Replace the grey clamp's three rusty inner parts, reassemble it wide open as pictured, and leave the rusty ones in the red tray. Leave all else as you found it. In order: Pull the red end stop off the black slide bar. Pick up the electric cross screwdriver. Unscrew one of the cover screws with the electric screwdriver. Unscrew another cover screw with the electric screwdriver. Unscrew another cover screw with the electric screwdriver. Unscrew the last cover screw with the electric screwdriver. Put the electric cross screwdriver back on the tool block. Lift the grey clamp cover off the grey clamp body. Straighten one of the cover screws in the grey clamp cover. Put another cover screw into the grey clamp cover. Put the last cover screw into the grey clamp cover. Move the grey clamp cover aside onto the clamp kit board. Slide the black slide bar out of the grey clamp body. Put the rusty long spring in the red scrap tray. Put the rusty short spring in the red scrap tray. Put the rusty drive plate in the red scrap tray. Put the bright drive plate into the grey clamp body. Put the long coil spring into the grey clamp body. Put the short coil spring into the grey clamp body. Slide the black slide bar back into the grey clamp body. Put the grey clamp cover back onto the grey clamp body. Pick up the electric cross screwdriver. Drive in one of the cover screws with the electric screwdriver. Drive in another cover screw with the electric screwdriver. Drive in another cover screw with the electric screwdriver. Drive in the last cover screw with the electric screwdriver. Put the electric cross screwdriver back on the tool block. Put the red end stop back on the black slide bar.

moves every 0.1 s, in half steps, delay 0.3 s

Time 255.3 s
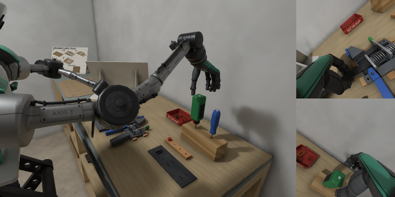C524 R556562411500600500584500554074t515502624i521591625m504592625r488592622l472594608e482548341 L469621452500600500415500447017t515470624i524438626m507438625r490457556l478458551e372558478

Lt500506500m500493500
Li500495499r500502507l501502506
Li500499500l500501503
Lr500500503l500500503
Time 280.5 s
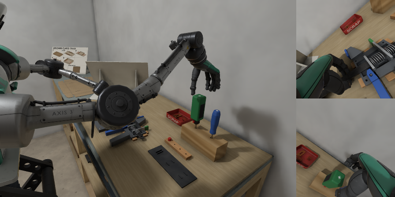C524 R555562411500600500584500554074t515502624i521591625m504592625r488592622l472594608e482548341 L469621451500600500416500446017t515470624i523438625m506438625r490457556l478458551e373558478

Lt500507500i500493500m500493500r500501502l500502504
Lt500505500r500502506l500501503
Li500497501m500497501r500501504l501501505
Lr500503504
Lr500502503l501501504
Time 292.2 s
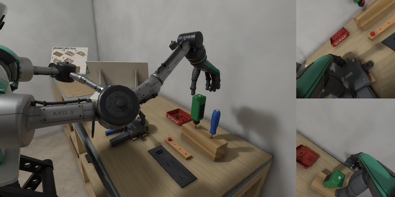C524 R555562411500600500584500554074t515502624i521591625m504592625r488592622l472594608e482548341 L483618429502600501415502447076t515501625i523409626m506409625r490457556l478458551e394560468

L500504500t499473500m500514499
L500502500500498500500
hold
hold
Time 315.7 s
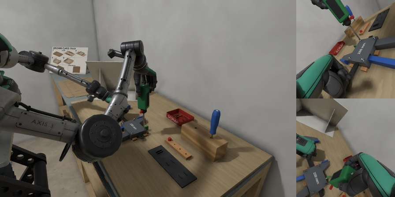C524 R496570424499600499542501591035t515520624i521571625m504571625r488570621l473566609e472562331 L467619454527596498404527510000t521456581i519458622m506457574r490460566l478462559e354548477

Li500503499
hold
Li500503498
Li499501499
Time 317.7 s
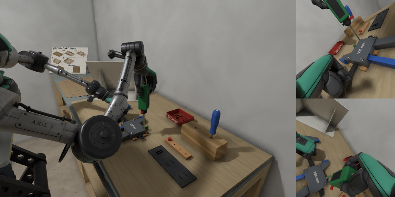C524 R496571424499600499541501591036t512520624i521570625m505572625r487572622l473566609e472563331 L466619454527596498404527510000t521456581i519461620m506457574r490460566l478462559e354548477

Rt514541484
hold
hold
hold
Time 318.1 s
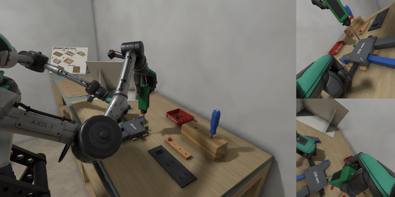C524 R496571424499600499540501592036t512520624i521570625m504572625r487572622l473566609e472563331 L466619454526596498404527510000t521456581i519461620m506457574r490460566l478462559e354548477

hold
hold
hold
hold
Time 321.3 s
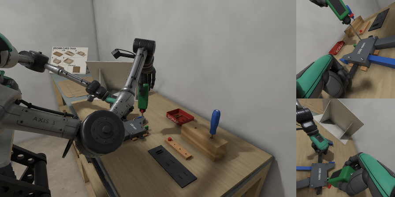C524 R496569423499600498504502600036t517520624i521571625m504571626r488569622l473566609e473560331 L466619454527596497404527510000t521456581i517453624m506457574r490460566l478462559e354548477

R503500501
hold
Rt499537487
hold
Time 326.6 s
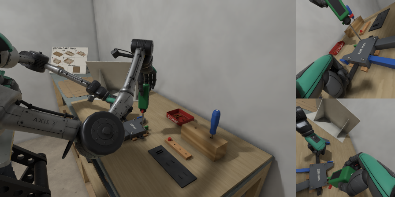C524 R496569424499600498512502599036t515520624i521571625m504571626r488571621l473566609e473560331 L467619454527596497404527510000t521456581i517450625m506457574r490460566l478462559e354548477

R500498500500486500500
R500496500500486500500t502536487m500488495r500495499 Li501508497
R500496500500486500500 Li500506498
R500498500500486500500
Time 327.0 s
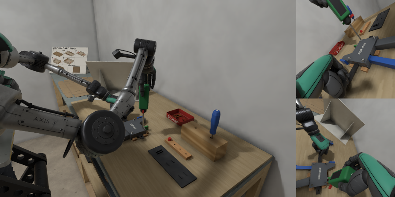C524 R496569423499600498502502600036t515520624i521571625m504571626r488571621l473566609e473559331 L467619454527596497404527510000t521456581i517450625m506457574r490460566l478462559e354548477

Li500506498
Rt502538486i499479494m500487495r501494498 Li500505498
hold
hold
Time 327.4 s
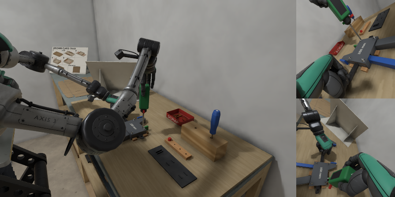C524 R496569423499600498491502600036t515520624i521571625m504571625r488571621l473566609e474558332 L467619454527596497404527510000t521456581i517452625m506457574r490460566l478462559e354548477

hold
R497496499r501496499
hold
R498496501 Li500502499
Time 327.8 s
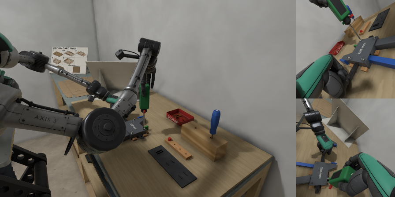C524 R496569423499600498490502600036t515520624i520571625m503571625r488570621l473566609e474558332 L467619454527596497404527510000t521456581i517454624m506457574r490460566l478462559e354548477

hold
R498498501
hold
R500496500
R498486501500502500500
R496478500500508500500 Li499501500
R495480498500518500500
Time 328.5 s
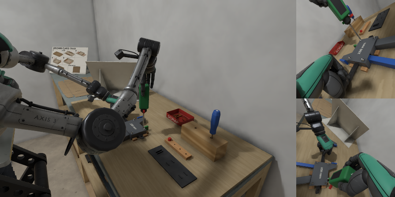C524 R496569423499600498491502600036t515520624i520571625m503571625r488571621l473566609e474558332 L467619454527596497404527510000t521456581i517454624m506457574r490460566l478462559e354548477

R497490497500528500500
R497496497500532500500
R495496498500534500500 Li499501500
R495496498500536500500
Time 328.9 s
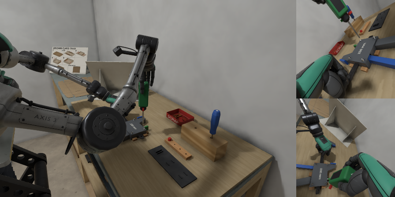C524 R495566423499600498497502600036t515520624i520571625m503571625r488571621l473566609e474558332 L467619454527596497404527510000t521456581i517453624m506457574r490460566l478462559e354548477

R493496499500536500500e500502491
R492496497499534498500
R489496494499530498500
R470502481500518500500
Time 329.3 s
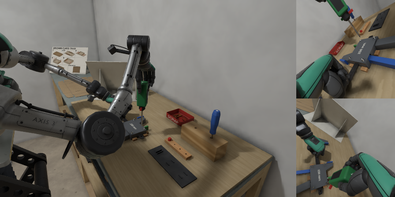C524 R494565422499600498522502598036t515520624i520571625m503571625r488571621l473566609e474560330 L467619454527596497404527510000t521456581i517453624m506457574r490460566l478462559e354548477

R451506469
R450506467
R460504474
R478502486
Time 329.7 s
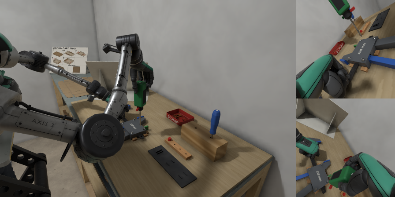C524 R491565421499600499541501591036t515520624i520571625m503571625r488571621l473566609e473561328 L467619454527596497404527510000t521456581i517453624m506457574r490460566l478462559e354548477

hold
R501498502498500501500t501537487r500496499
R501498502
hold
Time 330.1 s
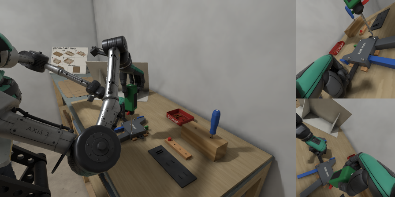C524 R483567415499600499541501591036t515520624i520571625m503571625r488571621l473566609e472565323 L467619454527596498404527510000t521456581i517452624m506457574r490460566l478462559e354548477

R497500503499500498500
R496504506496500495500 Li500502499
R498506505
R502504504499500498500 Li500503499
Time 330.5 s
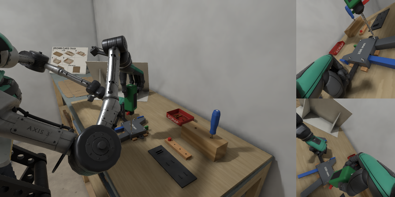C524 R483567415499600498542502591036t515520624i520571625m503571625r488570621l473566609e472565324 L467619454527596497404527510000t521456581i517452624m506457574r490460566l478462559e354548477

R501508502
R500514500 Li500504499
R500518500 Li499502499
R500520500
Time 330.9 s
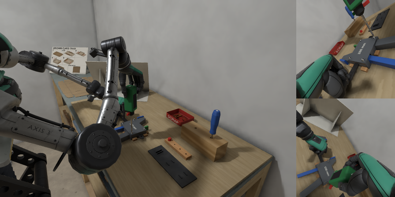C524 R482568416501600497542503591036t515520624i520571625m503571625r488570621l473566609e472565325 L467619454527596497404527510000t521456581i517452624m506457574r490460566l478462559e354548477

R499522503 Li499500500
R497520503t501539485m501487495
R498520501
R500520496i500478493
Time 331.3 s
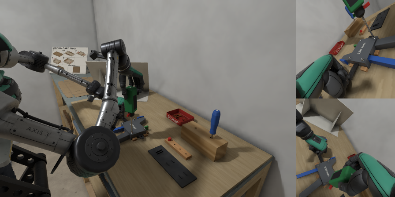C524 R482570416502600498542501591036t515520624i520571625m503571625r487570621l473566609e471566324 L467619454527596498404527510000t521456580i517453624m506457574r490460566l478462559e354548477

R506520493
R508520492
R507518497
R507518501
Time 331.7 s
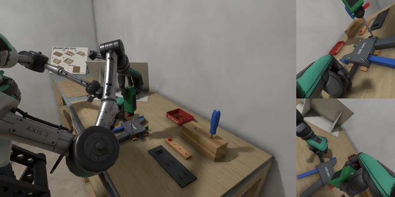C524 R481570416502600498541501591036t514520624i520571625m504571625r487571621l473566609e471566324 L466619454527596497404527510000t521456581i517452625m506457574r490460566l478462559e354548477

R507518506
R502518505
R498518505
R496518502t504540486r500496500
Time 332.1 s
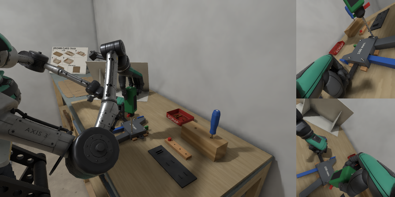C524 R482570416502600498541501591036t514520624i521570625m504571625r487571621l473566609e471566323 L466619454527596498404527510000t521456581i517452625m506457574r490460566l478462559e354548477

R499516498
R503516497
R505516496
hold
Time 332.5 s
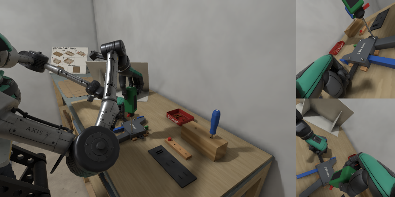C524 R482570417502600497541502591036t513520624i521570625m504571625r487571621l473566609e471566324 L466619454527596498404527510000t521456581i517452625m506457574r490460566l478462559e354548477

hold
hold
hold
hold
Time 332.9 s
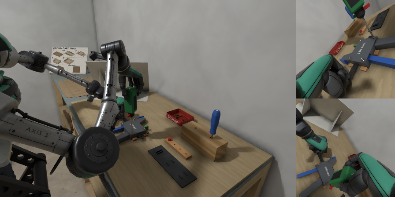C524 R482570416502600497541502591036t513520624i521570625m504571625r487571621l473566609e471566323 L466619454527596498404527510000t521456581i517452625m506457574r490460566l478462559e354548477

hold
Rt505540485r501495499
hold
hold
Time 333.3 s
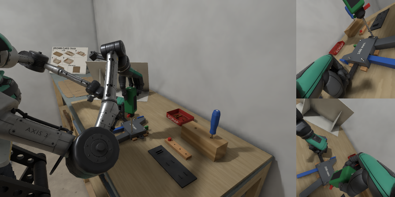C524 R482570416502600498541502591036t513520624i521570625m504571625r487571621l473566609e471566323 L466619454527596498404527510000t521456581i517452624m506457574r490460566l478462559e354548477

hold
hold
hold
hold
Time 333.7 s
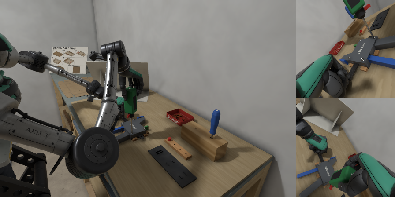C524 R482571416502600497541502591036t514520624i521570625m504571625r487571621l473566609e471566323 L466619454527596498404527510000t521456581i517452624m506457574r490460566l478462559e354548477

hold
hold
Rt509540485i499480494
Rt514541486i499482495
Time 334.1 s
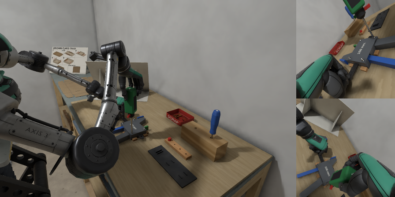C524 R482571416502600497541502591036t512520624i521570625m504571625r487571621l473566609e471566323 L466619454527596498404527510000t521456581i517452624m506457574r490460566l478462559e354548477

Rt518541485i499484495
Rt521542485m499486496r500492498
Rt520541485
hold
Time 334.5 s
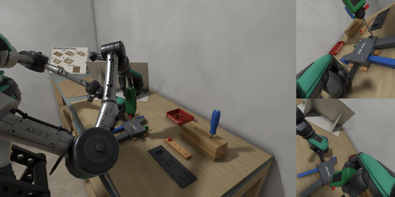C524 R482571416502600498540502592035t503519623i521566624m505572625r488574622l473566609e471566323 L466619454527596497404527510000t521456581i517452625m506457574r490460566l478462559e354548477

Rt516542485i498482495
Li499500500
Ri499479494r501496499
hold
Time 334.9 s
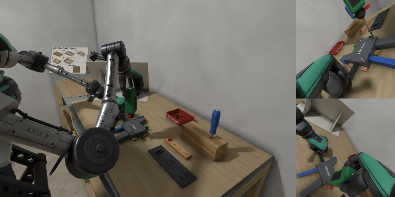C524 R482571416502600497540502592036t512520624i522569625m505572625r487571621l473566609e471566323 L466619454527596498404527510000t521456581i517452624m506457574r490460566l478462559e354548477

hold
hold
hold
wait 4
Li499499500
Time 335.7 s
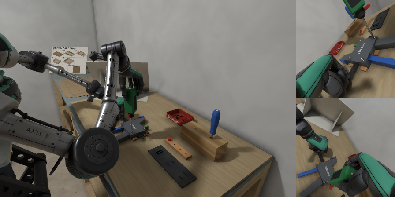C524 R482571416501600497540502591036t515520624i521571625m504572625r487571621l473566609e471566323 L466619454527596498404527510000t521456581i517452624m506457574r490460566l478462559e354548477

hold
hold
Li499498501
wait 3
R501504502498496501500
R500496500498488501500 Li499500500
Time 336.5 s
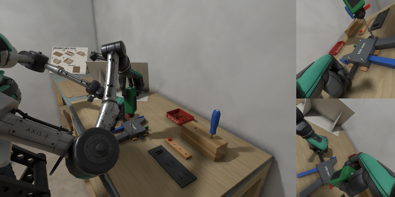C524 R482571416501600497540502591036t515520624i521570625m504572625r487571621l473566609e471566323 L466619454527596498404527510000t521456581i517452625m506457574r490460566l478462559e354548477

R502496499500486500500t509540485i498477493
R502496499500486500500
R500496500500484500500t504538486r501497500 Li499498500
R500496500500484500500
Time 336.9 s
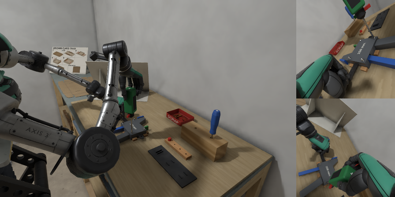C524 R482570416501600497534503594035t519521624i521572626m504571625r487569621l473566609e471566323 L467619454527596497404527510000t521456581i517453624m506457574r490460566l478462559e354548477

R500492500500488500500t502537487i500477493m501488496
R500490500500490500500t500536487i501478493m501489496r500497500
R500488500500488500500
R499492498498488501500t498535488
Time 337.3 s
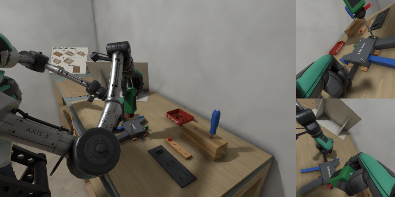C524 R482570416502600497523502597035t521521624i519572626m504570625r488568621l473566609e472565322 L467619454527596497404527510000t521456581i517454624m506457574r490460566l478462559e354548477

R500494500500488500500
R500496500500488500500t497536487r501496499
R500498500500488500500
R500498500500490500500
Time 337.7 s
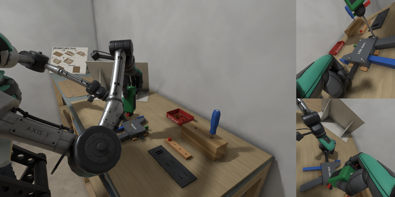C524 R482569415502600497515503599035t521521624i520572626m504570625r488568622l473566609e472564322 L467619454527596497404527510000t521456581i517454624m506457574r490460566l478462559e354548477

R500498500500494500500
Rt497537486 Li499497500
R502498499500498500500 Li499496500
hold
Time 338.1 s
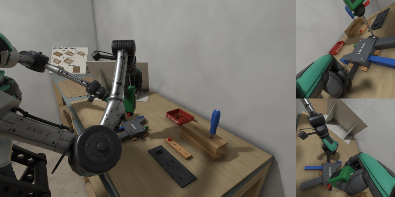C524 R482569415502600498507502600035t520520624i520571625m504570625r488568622l473566609e473564322 L467619454527596497404527510000t521456581i517454624m506457574r490460566l478462559e354548477

Li499495501
R499496503
R499486503500504500500t498538486i500478493 Li498494501
R498478505500508500500 Li498494501
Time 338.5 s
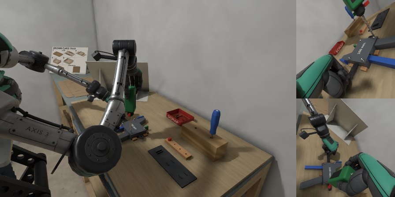C524 R482569415502600498506502600035t518520624i520571625m504570625r488569622l473566609e473564322 L467619454527596497404527510000t521456581i517453624m506457574r490460566l478462559e354548477

R497480508500516500500 Li498493501
R496488511500524500500 Li498493501
R493494514500530500500 Li498492502
R491496515500534500500 Li498491502
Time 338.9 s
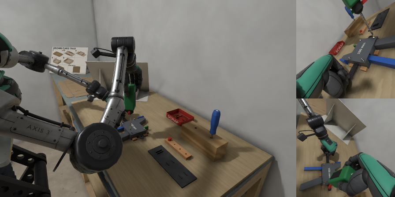C524 R482566416502600498510502599036t516520624i521571625m504571625r488570622l473566609e473563323 L466619454527596497404527510000t521456581i517453624m506457574r490460566l478462559e354548477

R492496517500532500500
R491496519500528500500 Li497489502
R479500536500516500500
R466502552
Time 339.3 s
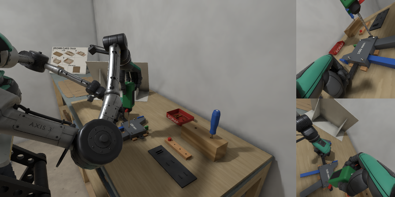C524 R480565419501600497532502595036t516520624i521571625m504571625r488570622l473566609e473563326 L466619454527596497404527510000t521456581i517452624m506457574r490460566l478462559e354548477

R460502564 Li498491502
R462504563e493478549
R468504551e504470533 Li498492501
R477502537500500500500e507468521 Li498494501
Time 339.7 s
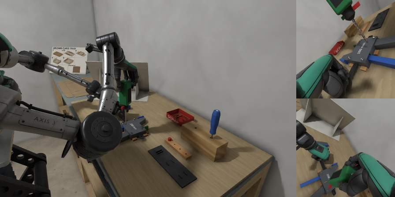C524 R475565427501600497541502591036t516520624i521571625m504571625r488570622l473566609e471562334 L466619454527596498404527510000t521456581i517449625m506457574r490460566l478462559e354548477

R488500518t499538486e505480511
Li498495500
hold
Li499496500
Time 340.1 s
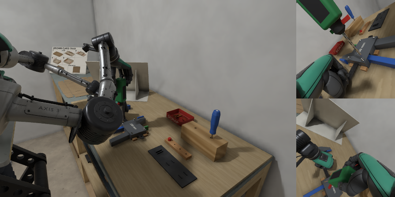C524 R469566437501600497541503591036t516520624i521571625m504571625r488570622l473566609e471557342 L466619454527596497404527510000t521456581i516447626m506457574r490460566l478462559e354548477

hold
hold
R503500501
hold
Li499496500
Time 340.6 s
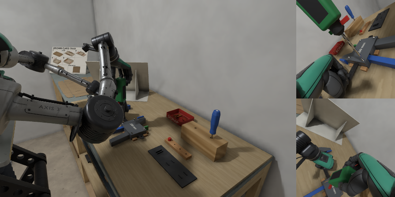C524 R469566437501600497541502591036t514520624i521571625m504571625r488571622l473566609e471556342 L467619454527596497404527510000t521456581i517448626m506457574r490460566l478462559e354548477

hold
Li499497500
hold
L498510501
L498514501
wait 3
R503498503498504496500 L498516501
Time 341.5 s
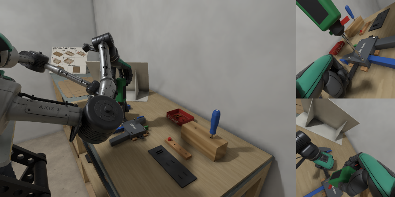C524 R469566437501600497541502591036t514520624i521571625m504571625r488571622l473566609e471556342 L467619454527596497404527510000t521456581i517449625m506457574r490460566l478462559e354548477

R503498503499506494500
R502498504499504494500
hold
hold
Rt502538486i499479494r501492497
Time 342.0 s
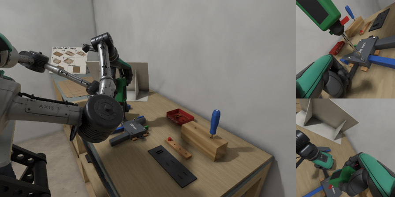C524 R469566437503600496543502590036t514520624i521571625m504571625r488571622l473566609e471556343 L467619454528596497404528510000t521456581i517450625m506457574r490460566l478462559e354548477

R501500502
R501504502
R498508501r500494498
R500510500
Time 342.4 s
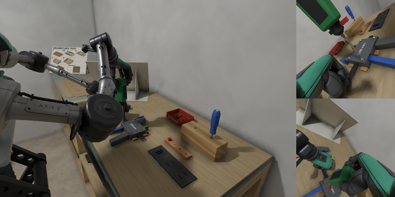C524 R469566437505600496544501590036t515520624i521571625m504571625r488571622l473566609e471555343 L467619454528596497404528510000t521456581i517450625m506457574r490460566l478462559e354548477

R501512502
R503512501
R503514501
R502520499
